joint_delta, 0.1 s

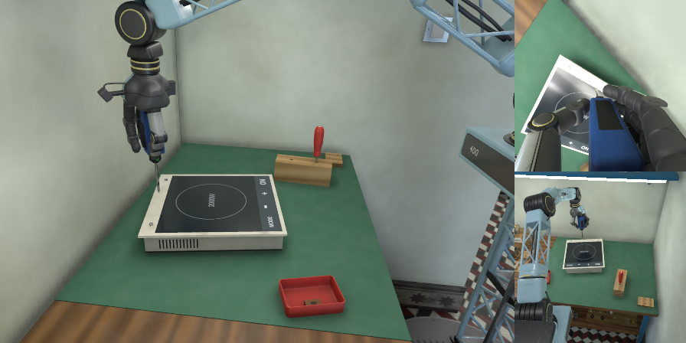R joints -7 56 -19 59 12 63 45, 947 -55 235, 6 -8 -99, 58 -80 10, 36, tips 0 -28 175, 30 13 174, 0 31 179, -30 30 179. Torso joints 563. Base. Camera 685 741 557, 0 -90 -43, -100 -2 4

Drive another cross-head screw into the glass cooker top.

R460491497524499490542485t500528488i500500500m500480494r500480494 B500500500
